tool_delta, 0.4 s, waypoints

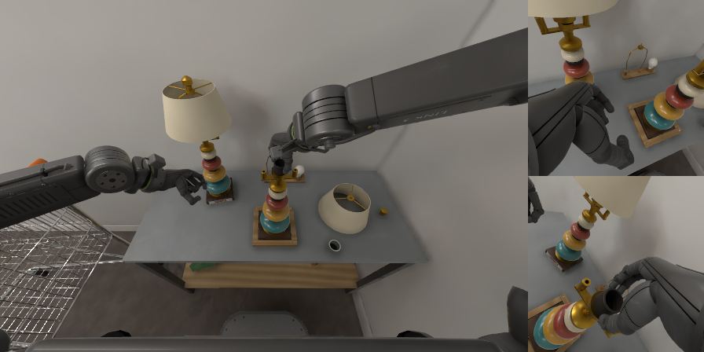R 42 311 321, 0 100 0, -40 0 92, 37, tips 12 14 104, 20 63 105, 5 64 105, -8 34 55, -18 33 49. L -161 385 279, 64 72 -25, -3 -31 -95, 23, tips 13 -15 91, 14 -64 91, 5 -37 63, -8 -33 55, -18 -33 50. Base. Head 0 48. Camera 657, 0 74 67, 100 0 0

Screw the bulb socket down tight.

R501499500500500475489t501506499i500497499m500498499r500500501l500500501 L500500500500500500501t500500500m500500500r500500500l500500500 B500500500
